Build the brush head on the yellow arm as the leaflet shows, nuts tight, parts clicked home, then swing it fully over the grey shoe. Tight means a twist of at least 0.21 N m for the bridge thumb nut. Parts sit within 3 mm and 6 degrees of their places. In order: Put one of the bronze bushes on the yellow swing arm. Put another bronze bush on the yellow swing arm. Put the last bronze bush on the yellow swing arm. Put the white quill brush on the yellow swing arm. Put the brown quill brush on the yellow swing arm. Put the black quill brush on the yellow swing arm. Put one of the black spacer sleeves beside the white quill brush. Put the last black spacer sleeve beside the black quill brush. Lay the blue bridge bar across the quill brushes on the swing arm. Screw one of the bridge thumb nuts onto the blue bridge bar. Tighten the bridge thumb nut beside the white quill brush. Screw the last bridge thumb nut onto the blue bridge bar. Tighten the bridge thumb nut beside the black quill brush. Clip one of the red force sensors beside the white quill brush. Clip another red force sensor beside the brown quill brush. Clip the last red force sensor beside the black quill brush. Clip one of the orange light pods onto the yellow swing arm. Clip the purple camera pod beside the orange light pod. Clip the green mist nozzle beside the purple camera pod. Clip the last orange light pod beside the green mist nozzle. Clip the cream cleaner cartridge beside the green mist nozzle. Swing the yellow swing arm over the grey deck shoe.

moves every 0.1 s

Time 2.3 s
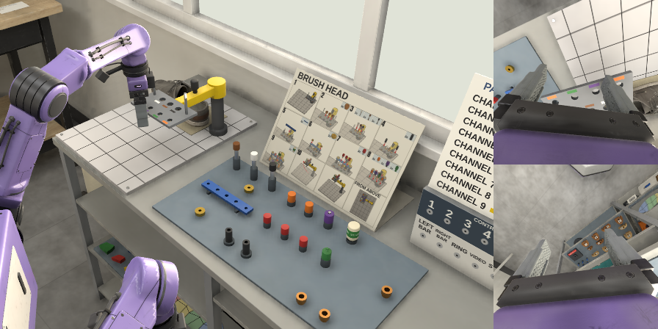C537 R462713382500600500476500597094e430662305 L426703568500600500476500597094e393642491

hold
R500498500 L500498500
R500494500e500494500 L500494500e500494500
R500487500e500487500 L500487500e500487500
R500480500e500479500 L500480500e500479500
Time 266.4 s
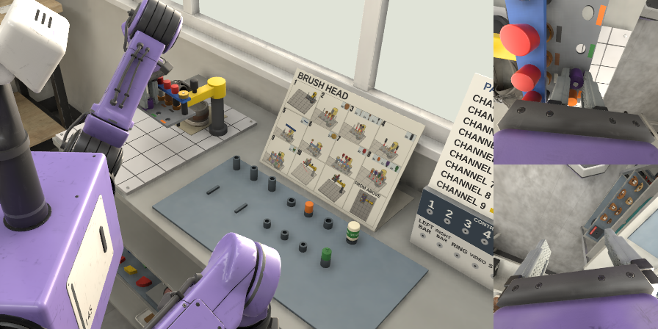C537 R496672352500600500503500600094e444620287 L429702582500600501426501433024e452613510

L500502501499500500500
hold
hold
hold
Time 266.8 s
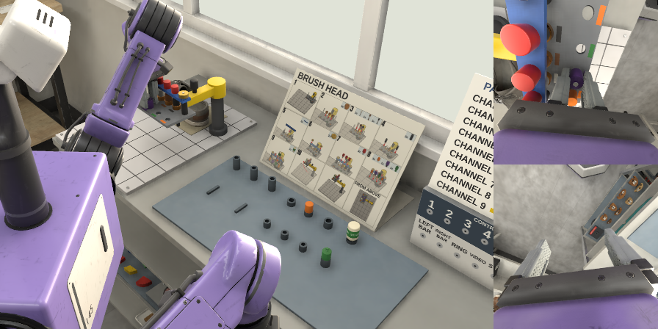C537 R496672353500600500503500600094e444620287 L429702582500600500426500433024e452612510

hold
L500499500
L500497500
hold
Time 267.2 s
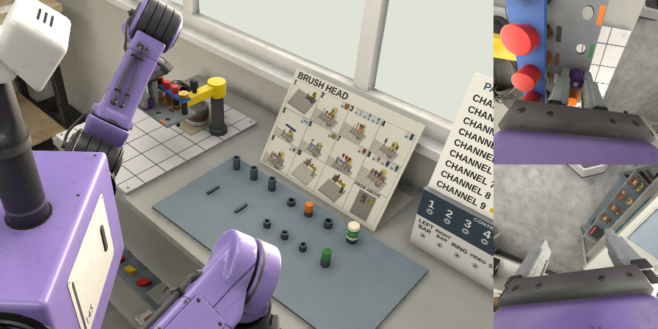C537 R496672353500600500503500600094e444620287 L429702582500600500426500433024e452612509

hold
hold
L500498500
L500500500500500500513
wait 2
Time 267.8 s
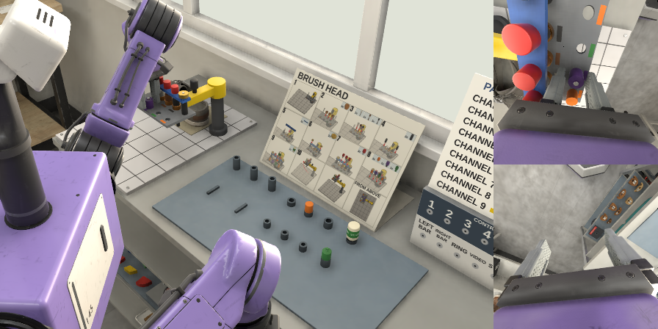C537 R496672353500600500503500600094e444620287 L429702582500600501426501433037e452612509

hold
L500499500
L500490500
L499478499
L499464499
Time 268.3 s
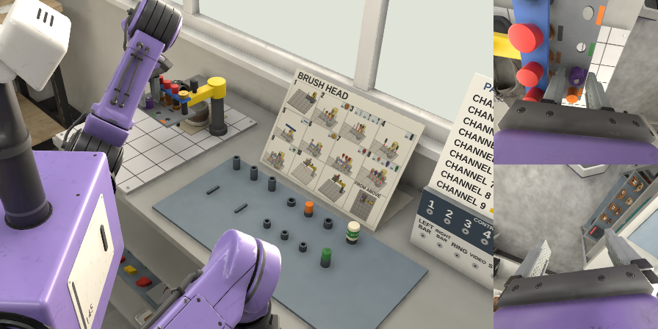C537 R496672353500600500503500600094e444620287 L429701582500600500426500433037e452611508

L500454498499500500507
L506454495
L513460489
L526473477500501500500e515488470
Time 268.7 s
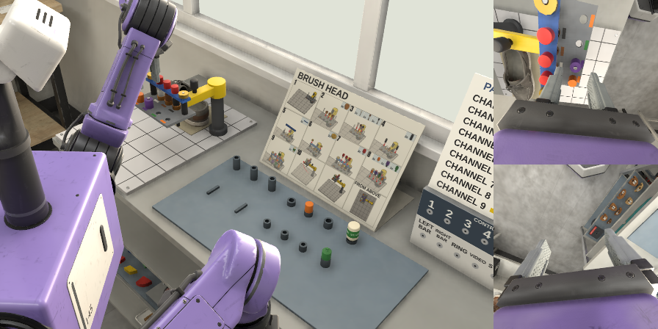C537 R496672353500600500503500600094e444620287 L430686581500600500426500433044e451606503

L537484467
L545496459
L548506456
L548514456499501500500
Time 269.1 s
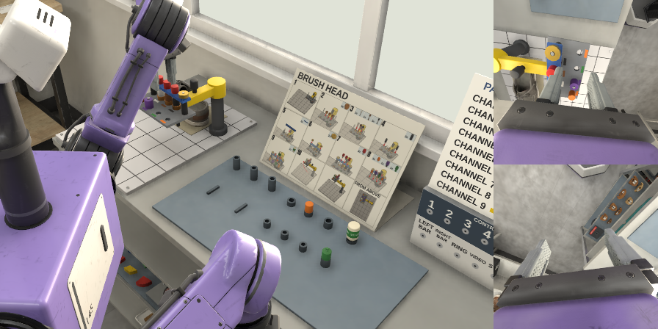C537 R496672353500600500503500600094e444620287 L445681568500600501425500434044e459603488

L547520457
L547523458e522505462
L547524458499501500500e520507462
L547524457e518508463
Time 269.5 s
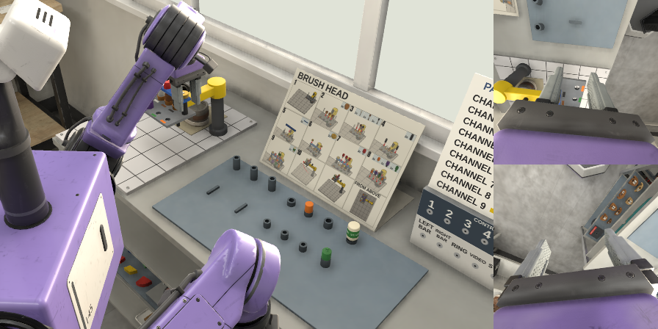C537 R496672353500600500503500600094e444620287 L461688553500600500425500434044e467604474

L547524457e514508464
L546524457500501499500e512509465
L546524458e510510467
L546524458e509511469
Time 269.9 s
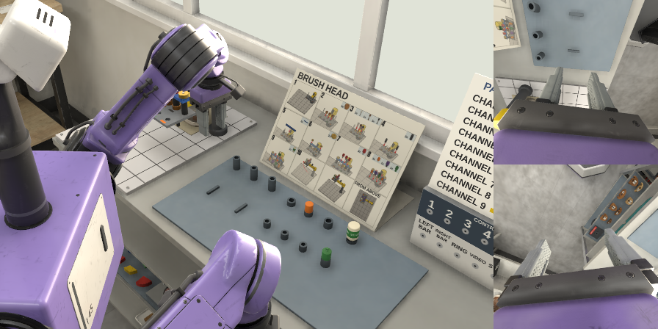C537 R496672353500600500503500600094e444620287 L478697538500600501424500435044e472607461

L547524458499501500500e509512471
L547524458e507511474
L547524458e501505482
L547524458500501499500e495498491
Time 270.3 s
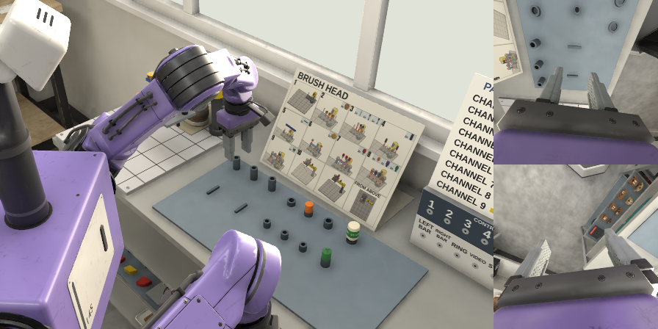C537 R496672353500600500503500600094e444620287 L494705523499600500423499436044e474611452

L547524458e493493500
L547523458e496495504
L547523458499501499500e501499505
L547523458e507506502
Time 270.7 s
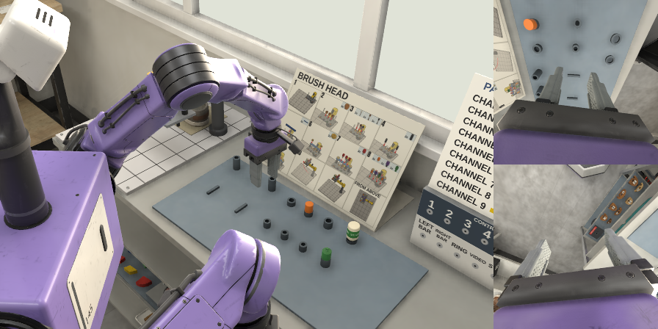C537 R496672353500600500503500600094e444620287 L511714508499600500423500437044e473610452

L548523458e510511501
L547523459500501499500e513515500
L546523460e515518497
L541521463500501499500e514517500
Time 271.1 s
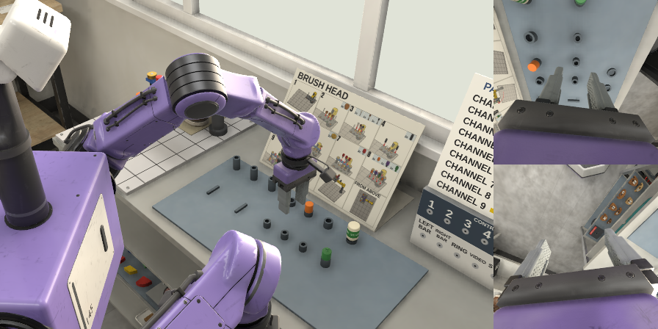C537 R496672353500600500503500600094e444620287 L527722494499600500422500437044e477615451

L536518468e513517500
L528514475499501499500
L520510483
L512505490
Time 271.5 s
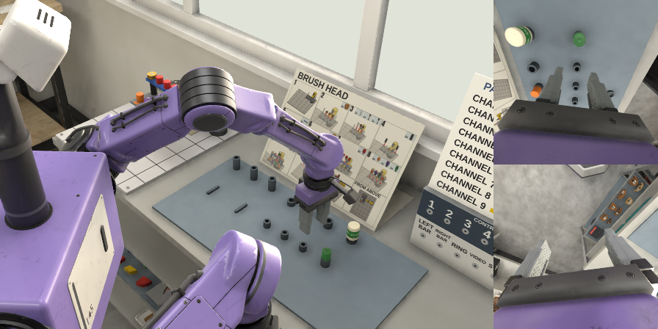C537 R496672353500600500503500600094e444620287 L538728484499600500421499438044e481621451

L505502496
hold
hold
L504505496
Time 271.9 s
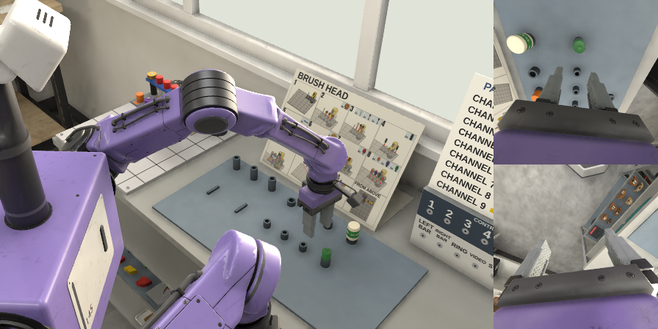C537 R496672353500600500503500600094e444620287 L539728483500600499421500438044e482621451

L508511490501501500500
L512518484e508512500
L515523481e510515502
L513525483e510517503
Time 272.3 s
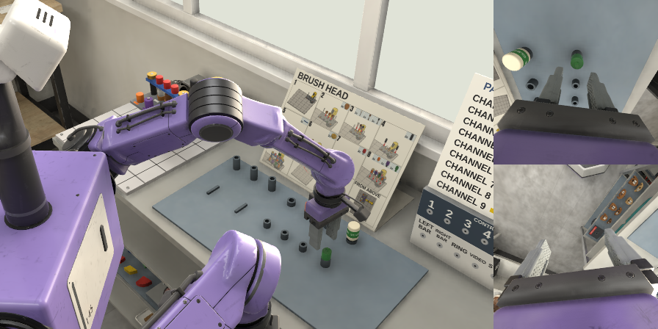C537 R496672353500600500503500600094e444620287 L544735478500600500421500439044e484625450

L510525488e510519500
L505521494
L502515498
L500509499
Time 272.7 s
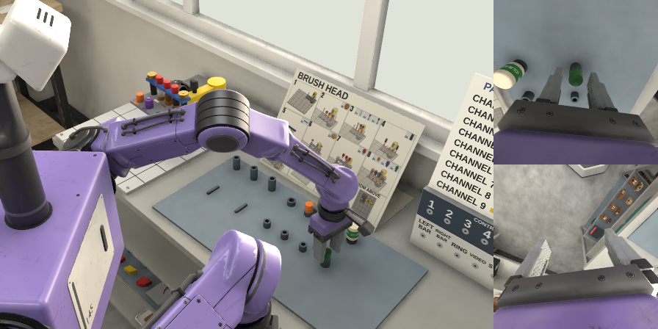C537 R496672353500600500503500600094e444620287 L546742475500600500421500439044e487631451

L500504500
hold
hold
L500500500500500500460
L500500500500500500460
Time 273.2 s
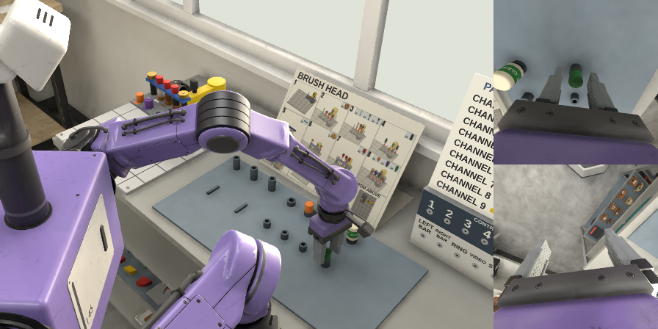C537 R496672353500600500503500600094e444620287 L546743475500600500421500439044e488632451

L500500500500500500460
L500500500500500500490
L500500500500500500490
L500500500500500500490
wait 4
L499485500
L498470501
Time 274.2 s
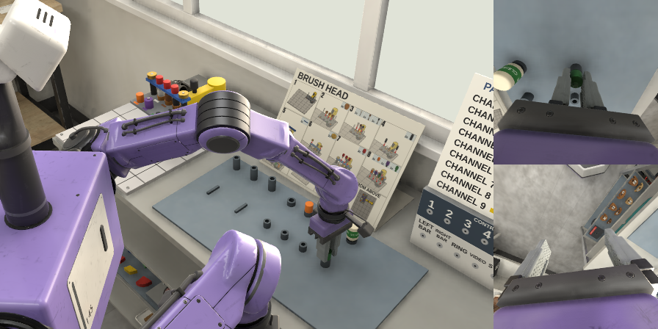C537 R496672353500600500503500600094e444620287 L546742475500600500421500439021e487631451

L493458506
L484456513500499500500
L473458524
L464461533
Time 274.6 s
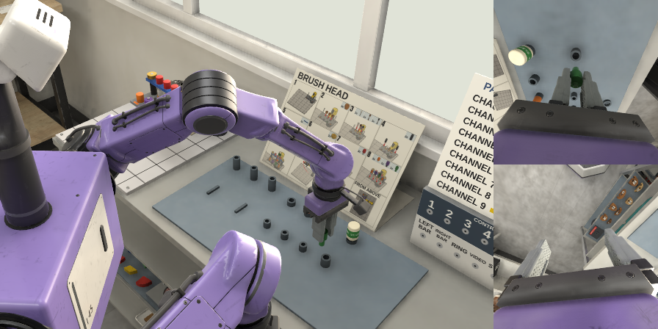C537 R496672353500600500503500600094e444620287 L541727479501600501421501438021e481620451

L457465539499499501500
L454468541
L453471542500499501500e474472512
L452473543e474476511
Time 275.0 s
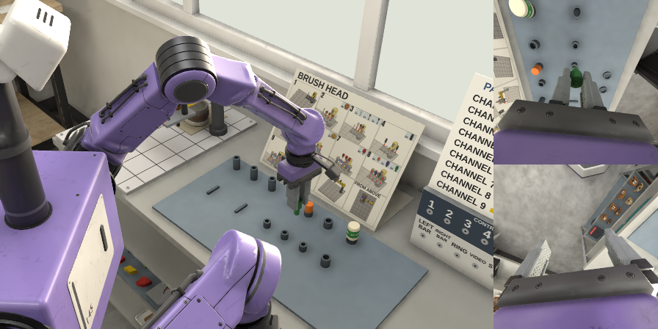C537 R496672353500600500503500600094e444620287 L526715493501600500422500438021e471608456

L452475543500499501500
L451476544500499501500
L451476544
L450477545
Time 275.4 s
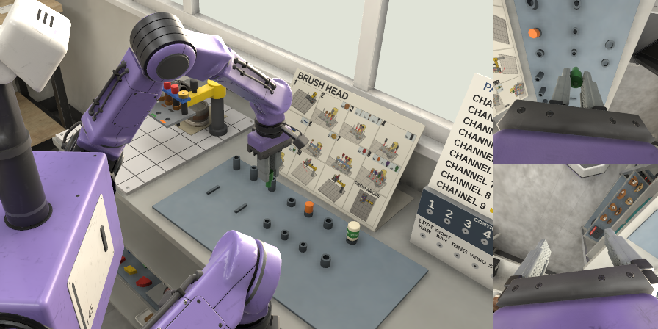C537 R496672353500600500503500600094e444620287 L511707506501600500422500437021e462600461

L451477544501499501500
L451478544
L451478544500499501500e487493507
L450478545500499501500e498499502
